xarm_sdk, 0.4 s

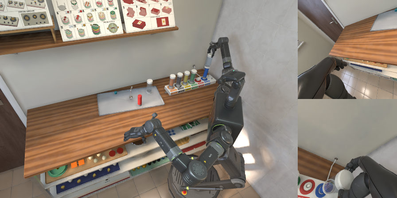R 145 -840 1171, 0 1 -100, 49 -87 0, 50, tips 15 14 124, 24 79 125, 6 79 125, -10 42 56, -22 42 51. L 509 338 1110, 0 0 -100, -100 0 0, 96, tips 15 12 123, 21 -106 124, 4 -106 125, -13 -107 122, -28 -104 102. Base. Camera 267 958 2064, 20 -71 -68, -95 -31 4
right.set_servo_cartesian([145.2, -840.1, 1170.9, -179.8, -0.4, 29.5])
right.set_gripper_position(442)
right.move_thumb(15.0, 14.0, 124.4)
right.move_index(23.9, 78.7, 125.4)
right.move_middle(6.0, 79.1, 125.3)
right.move_ring(-10.0, 42.1, 56.1)
right.move_little(-21.8, 41.6, 50.6)
left.set_servo_cartesian([508.9, 337.6, 1110.5, 180.0, 0.1, -90.0])
left.set_gripper_position(850)
left.move_thumb(15.1, 12.0, 123.1)
left.move_index(21.1, -105.7, 124.2)
left.move_middle(4.0, -106.2, 125.3)
left.move_ring(-12.5, -106.9, 121.5)
left.move_little(-28.1, -104.4, 102.2)
base.move(0.0, 0.0, 0.0)

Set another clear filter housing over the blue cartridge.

right.set_servo_cartesian([135.7, -850.3, 1164.2, -180.1, 0.0, 29.3])
right.set_gripper_position(311)
right.move_thumb(17.1, 42.5, 118.2)
right.move_index(22.0, 63.3, 123.1)
right.move_middle(6.1, 64.9, 121.9)
right.move_ring(-10.5, 41.6, 56.8)
right.move_little(-21.3, 41.2, 50.9)
left.set_servo_cartesian([508.8, 338.0, 1110.6, 179.9, 0.1, -90.0])
base.move(-0.1, -0.1, 0.0)
